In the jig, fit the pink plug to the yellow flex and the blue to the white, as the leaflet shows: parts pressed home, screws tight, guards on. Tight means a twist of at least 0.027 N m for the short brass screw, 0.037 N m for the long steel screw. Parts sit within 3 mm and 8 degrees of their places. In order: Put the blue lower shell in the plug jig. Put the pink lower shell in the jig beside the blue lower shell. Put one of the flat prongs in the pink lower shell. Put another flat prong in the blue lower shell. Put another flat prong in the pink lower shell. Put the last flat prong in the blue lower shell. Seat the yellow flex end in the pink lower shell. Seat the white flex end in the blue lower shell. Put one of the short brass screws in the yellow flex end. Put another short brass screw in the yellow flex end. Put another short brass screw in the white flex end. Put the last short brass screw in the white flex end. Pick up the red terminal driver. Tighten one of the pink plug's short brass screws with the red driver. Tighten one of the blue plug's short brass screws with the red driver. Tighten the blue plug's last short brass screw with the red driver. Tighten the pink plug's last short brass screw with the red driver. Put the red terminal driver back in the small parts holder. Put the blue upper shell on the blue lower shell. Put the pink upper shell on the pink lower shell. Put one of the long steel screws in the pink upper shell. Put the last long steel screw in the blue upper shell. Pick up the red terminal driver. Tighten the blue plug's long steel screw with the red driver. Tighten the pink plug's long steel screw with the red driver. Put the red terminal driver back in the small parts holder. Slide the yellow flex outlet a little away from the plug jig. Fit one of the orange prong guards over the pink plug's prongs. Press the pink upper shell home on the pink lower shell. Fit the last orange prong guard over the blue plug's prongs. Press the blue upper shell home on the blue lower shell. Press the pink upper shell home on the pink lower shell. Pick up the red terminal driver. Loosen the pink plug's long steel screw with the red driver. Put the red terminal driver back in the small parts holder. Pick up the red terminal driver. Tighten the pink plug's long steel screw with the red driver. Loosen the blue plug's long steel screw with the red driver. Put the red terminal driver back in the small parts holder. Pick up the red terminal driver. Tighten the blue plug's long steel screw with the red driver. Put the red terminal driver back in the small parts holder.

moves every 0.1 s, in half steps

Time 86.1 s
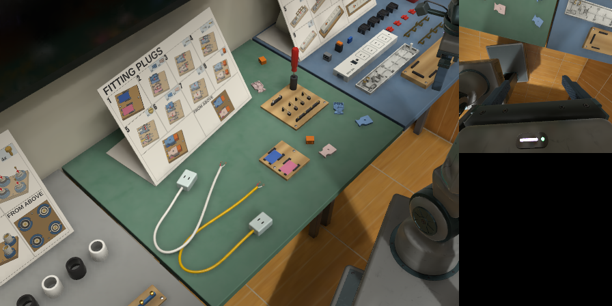C550 R623729503500600501545500589110e612649418

hold
R497500501
R486502510501504498500
R465506524501512496500
R439510537502518494500
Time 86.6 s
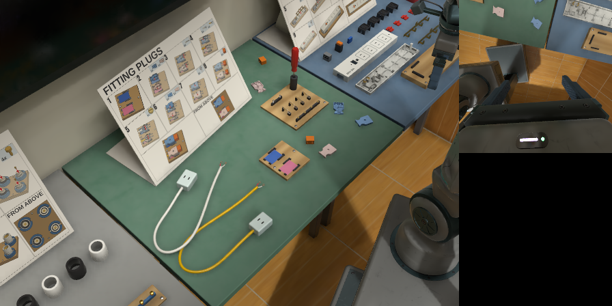C550 R620729505501600501548499588110e611649420

R415516548502524494500
R396526552504530495500
R380538551503532497500e460510558
R372544544502534501500e465512560
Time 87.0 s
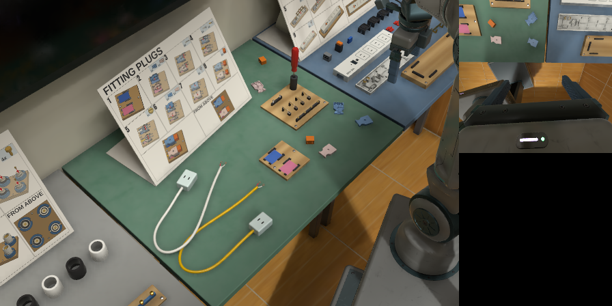C550 R600734515505600502564495577110e602650430

R372548536501534504500e471514562
R375548526500530506500e471516556
R394542514500526506500e478514547
R420532507498520506500e484512535
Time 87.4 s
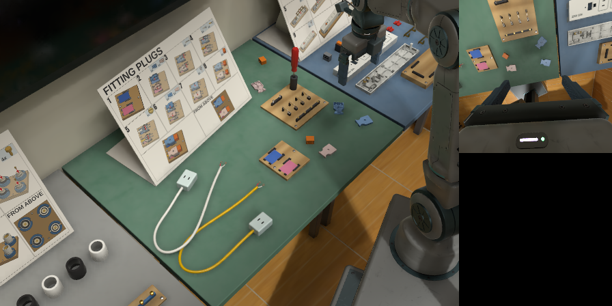C550 R576744521503600501579497561110e597653442

R448520504498514506500e492508523
R477508501
hold
R500500500
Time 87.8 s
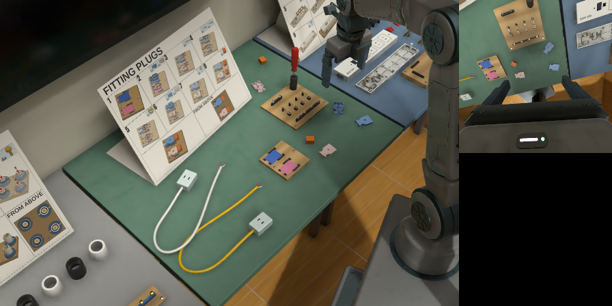C550 R569746522500600500583500556110e596654445

R500500500
R500500500
R501508504500506500500
R503522511500512500460
R507542523500524500460
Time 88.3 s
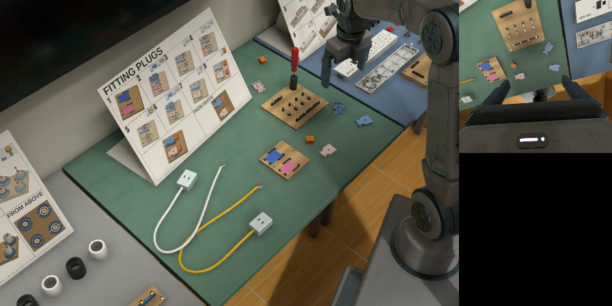C550 R569747523500600500584500554110e595655447

R510558533500534500460
R511574542500544500472
R513586549500550500500
R513590551502552501500
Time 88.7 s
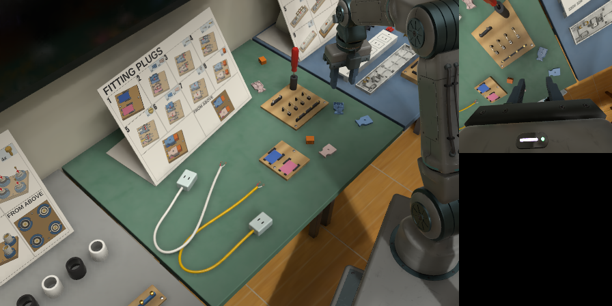C550 R571762531500600499597500526044e591660458

R513592549502550501500
R512588540502544501500
R510582533500534500500
R505564523500522500500
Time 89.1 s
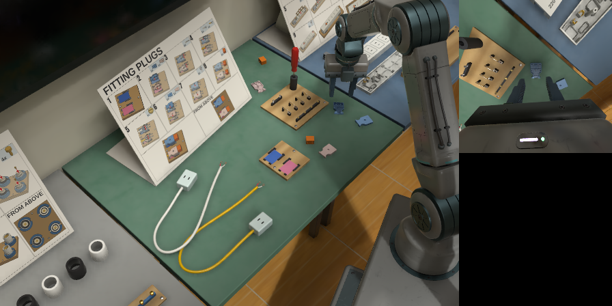C550 R574781540500600500600500495044e587669471

R503546511502512501500
R501526503
hold
R500502500500500500500
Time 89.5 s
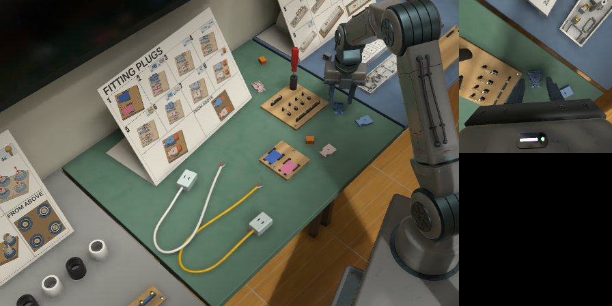C550 R574787541500600500599500489044e586672474

hold
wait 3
R500510500500498500494
R500522500
R498526499
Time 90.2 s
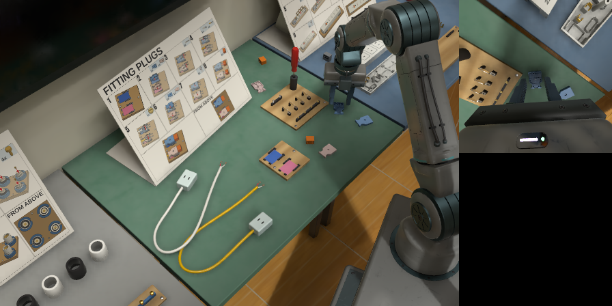C550 R574789541500600500600500490038e585673475

R498520499
R500512500
R500506500
R500502500
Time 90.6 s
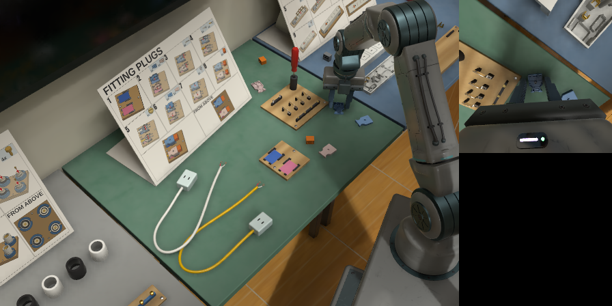C550 R574792541500600500599500490038e585675477

hold
R500502500500500500462
hold
hold
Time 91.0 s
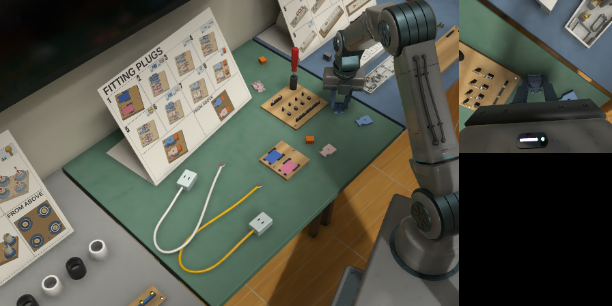C550 R574793541500600500599500490029e585675477

hold
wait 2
R500492500
R500482500
R496466494500502500500
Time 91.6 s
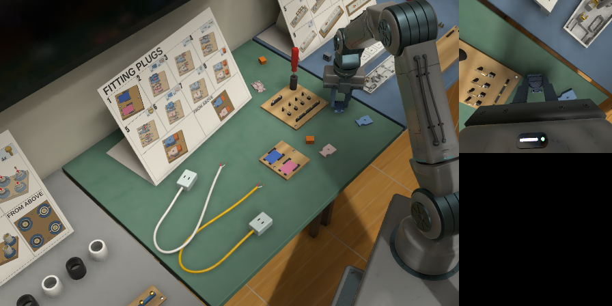C550 R574790541500600500599500490029e585674476

R486452485500506500500
R465448465500514500500
R444456446500522500500
R428474430499528497500
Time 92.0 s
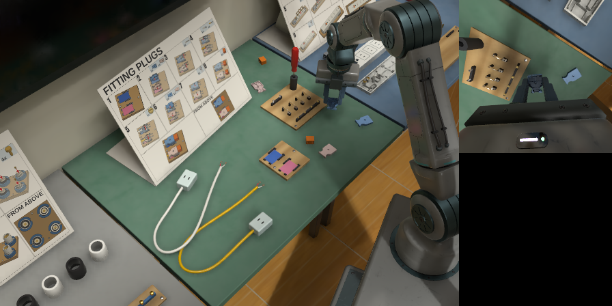C550 R566781533499600501598501478029e583668468

R422488424498530499500
R421496421500532500500
R421500421500532500500
R421500421500530500500
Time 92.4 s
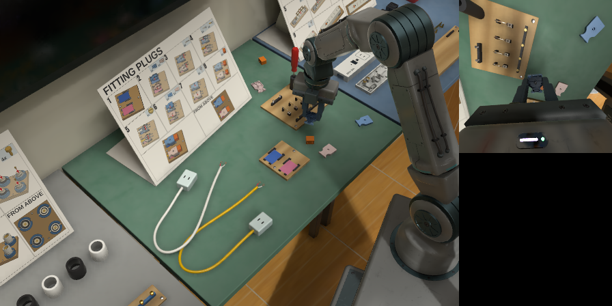C550 R549780517500600501590500457029e575664457

R420500423498530499500
R420500423500532500500
R422502424500532500500
R429512428500528500500
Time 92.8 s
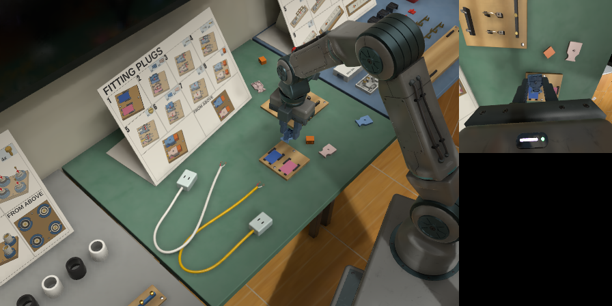C550 R534780504500600501580500440029e568663447

R438520438500524500500
R457528458500518500500
R478528478499510502500
R492520493
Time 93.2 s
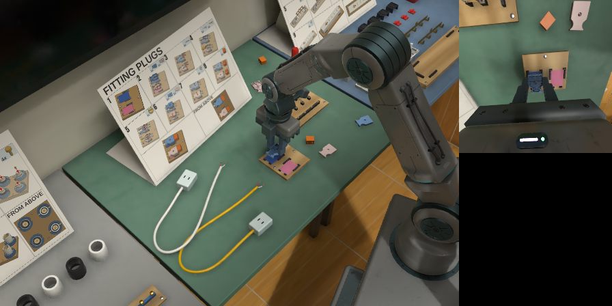C550 R525785494500600501572500430029e562665444

hold
hold
hold
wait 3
R498508499
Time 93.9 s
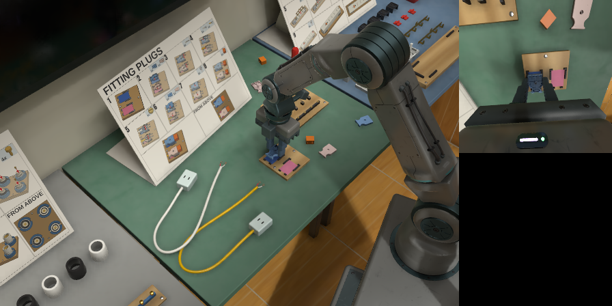C550 R525786494499600500572501430029e562665444

R496516501
R496518501
R500514500e497506509
R501510498e499504508
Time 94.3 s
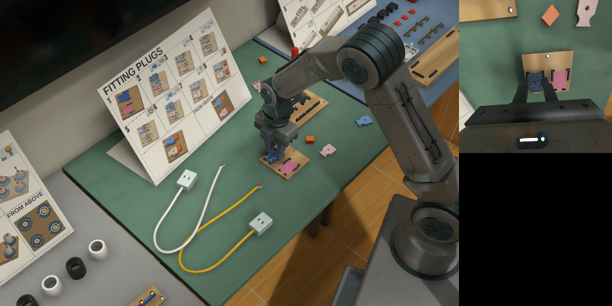C550 R524789494499600500572501430029e560667446

R500508500e498504506
R500508500e497504503
R500508500e497504503
Re494504504
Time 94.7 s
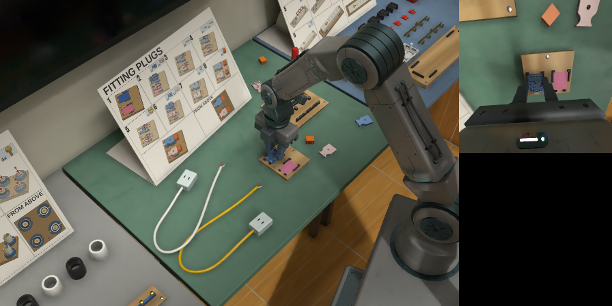C550 R524790494499600500572501430029e560667446

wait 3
R500504500
R500500500
R500498500
hold
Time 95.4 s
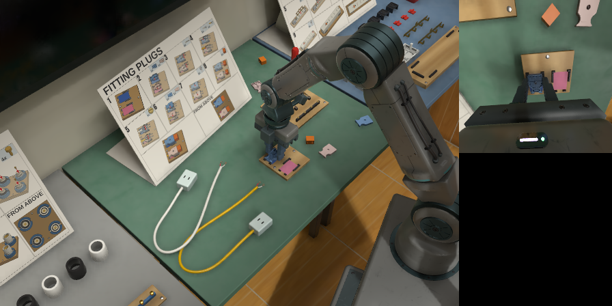C550 R524790494499600500572501430029e560667446

hold
R500498500500500500515
R500500500500500500509
hold
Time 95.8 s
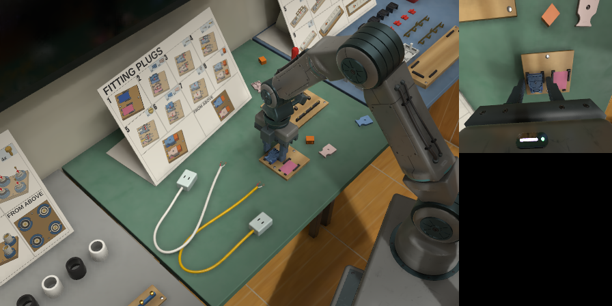C550 R524790494499600500572501430044e560667446

hold
hold
hold
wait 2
R500494500
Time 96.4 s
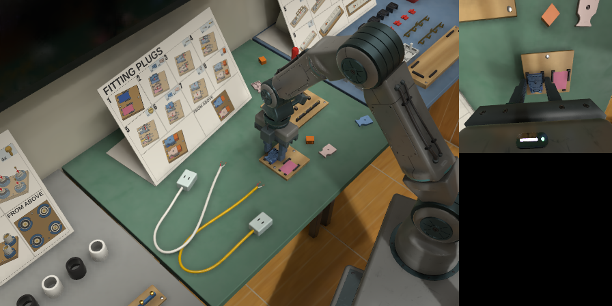C550 R524790494499600500572501430038e560667446

R500486500
R499472502500498500500
R500456506500496500500
R498446525500486500506
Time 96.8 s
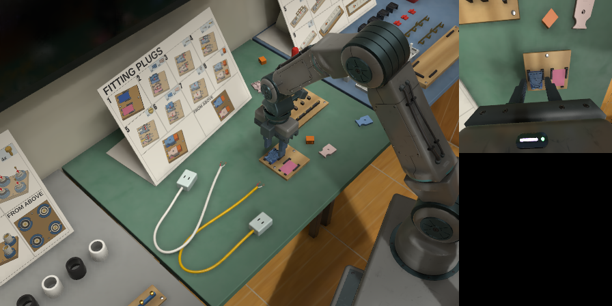C550 R524785495499600500573501431038e563665444

R493442553500470500500
R490454581500456500500
R489474597500446500500
R488492606500440500500
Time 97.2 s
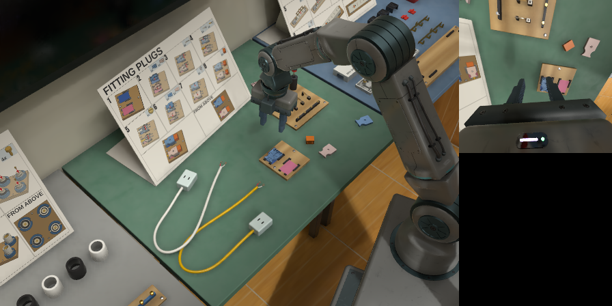C550 R523776506499600500586501449044e565666451

R487498609500438500500
R487500609500438500500
R487500609500440500500
R487502609500440500500
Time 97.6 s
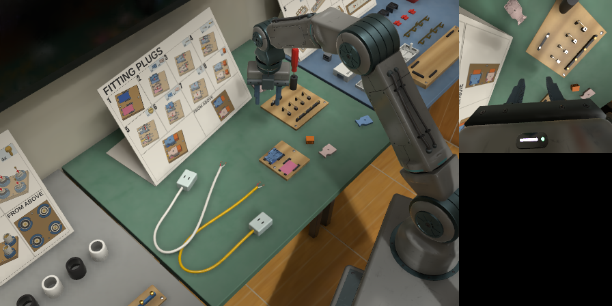C550 R520775531500600500600500496044e563676466

R489500610502438501500
R489504610502438501500
R488508608501440503500
R489526597499446502500
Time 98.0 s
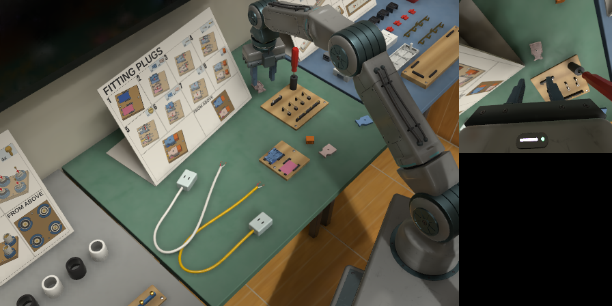C550 R518776554500600500592500539044e563693482

R491544577502456501500
R494554551502472501500
R496548526502486501500
R499532510
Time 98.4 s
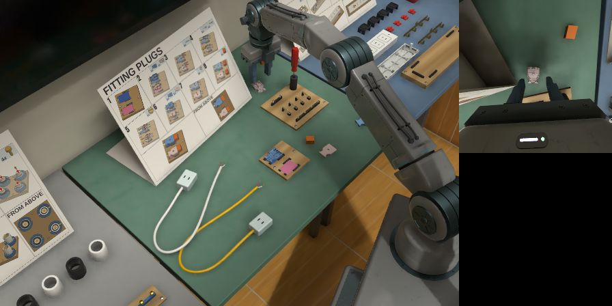C550 R517785566500600500581500559044e561710492

hold
hold
hold
hold
hold
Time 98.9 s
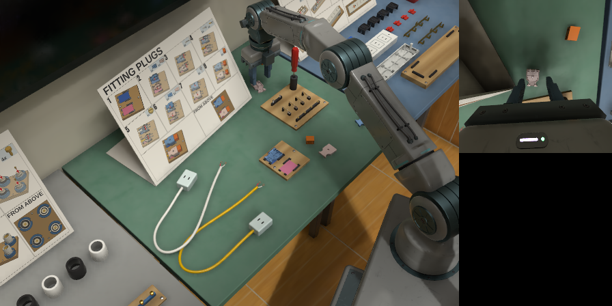C550 R517787566500600500581500559044e561710492

hold
hold
R496510499500510500500
R494520500500520500500
R494528500500522500500
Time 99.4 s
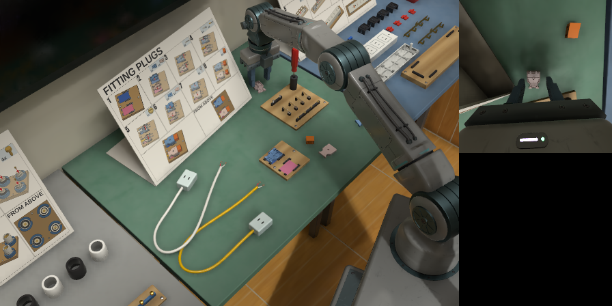C550 R516790566500600500586500552044e560711492

R496524501500518500500
R498514499500510500500
R500508500
R500504500
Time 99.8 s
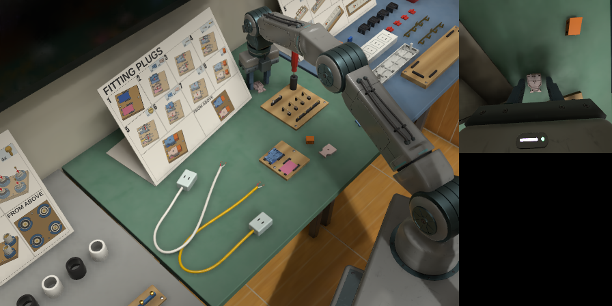C550 R516792566500600500589500546044e560713492

hold
hold
hold
R500500500500500500460
R500500500500500500460
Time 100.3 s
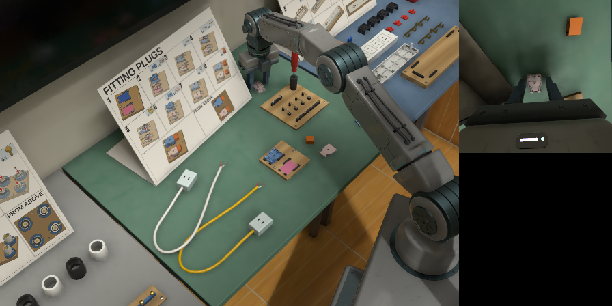C550 R516793566500600500589500546029e559714492

R500500500500500500460
R502500501500500500490
R500500500500500500490
R500498500500500500490
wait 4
R500494500
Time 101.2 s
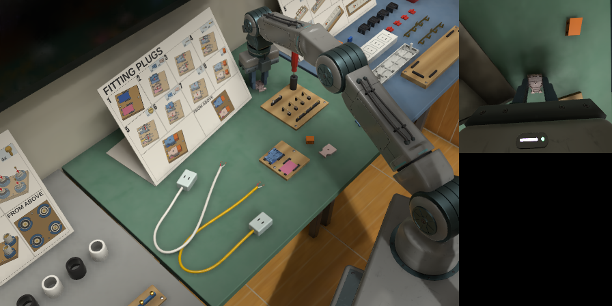C550 R516792566500600500589500547029e560714492

R501484498500502500500
R503464492500504500500
R504450480500508500500
R510446451500522500500
